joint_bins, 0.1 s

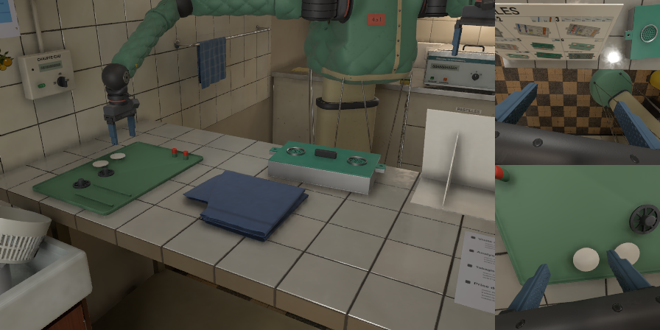R joints 87 118 -112 90 -88 65 -82, 240 -991 86, 0 1 -100, 81 -59 0, 82. L joints 93 32 -82 114 -84 98 -151, 657 3 397, 0 0 -100, -81 -59 0, 110. Torso joints 858. Base. Camera 1707 -850 589, -90 18 -40, 20 98 0

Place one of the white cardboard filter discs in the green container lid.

127 126 127 123 131 126 124 190 129 128 129 128 129 129 128 255 124 128 128 128
